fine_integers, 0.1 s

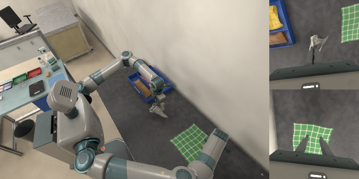R 734 -366 118, 0 0 -100, -98 -18 0, 49. L 588 56 197, 0 0 -100, 18 -98 0, 4. Base. Camera 320 -497 1150, 12 63 -77, 93 -35 -13
73434,-36557,11826,-24123,20098,-11,4938,58756,5572,19673,31285,2798,50,437,0,0,0

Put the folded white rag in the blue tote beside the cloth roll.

73433,-36518,11858,-24129,20103,-18,4938,60322,10783,20471,31307,2806,35,0,-1,0,1
